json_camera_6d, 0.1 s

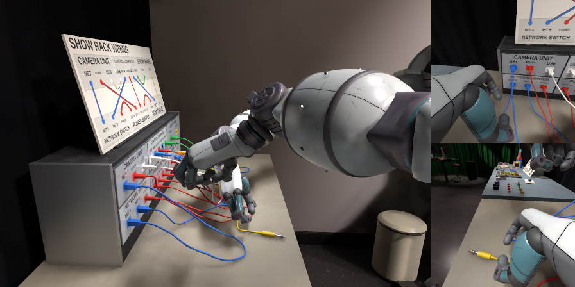R 99 213 841, 44 89 7, -34 24 -91, 13, tips 24 34 134, 26 82 135, 8 54 93. L -28 96 695, -16 73 66, 94 -10 33, 22, tips 25 -29 133, 25 -87 135, 8 -54 93. Base. Camera 1275, -1 -96 -26
{"right": {"position": [0.099, 0.213, 0.841], "rotation": [0.827, -0.381, -0.412, -0.343, 0.239, -0.909], "gripper": 0.013, "thumb": [0.024, 0.034, 0.134], "index": [0.026, 0.082, 0.135], "middle": [0.008, 0.054, 0.093]}, "left": {"position": [-0.028, 0.096, 0.695], "rotation": [-0.306, -0.672, 0.674, 0.939, -0.097, 0.330], "gripper": 0.022, "thumb": [0.025, -0.029, 0.133], "index": [0.025, -0.087, 0.135], "middle": [0.008, -0.054, 0.093]}, "base": [0.000, 0.000, 0.000]}

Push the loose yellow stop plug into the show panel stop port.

{"right": {"position": [0.102, 0.215, 0.841], "rotation": [0.827, -0.381, -0.412, -0.343, 0.239, -0.909], "gripper": 0.013, "thumb": [0.024, 0.034, 0.133], "index": [0.026, 0.082, 0.136], "middle": [0.008, 0.054, 0.093]}, "left": {"position": [-0.029, 0.096, 0.695], "rotation": [-0.306, -0.672, 0.674, 0.939, -0.097, 0.330], "gripper": 0.022, "thumb": [0.025, -0.028, 0.134], "index": [0.025, -0.087, 0.135], "middle": [0.008, -0.054, 0.093]}, "base": [0.000, 0.000, 0.000]}
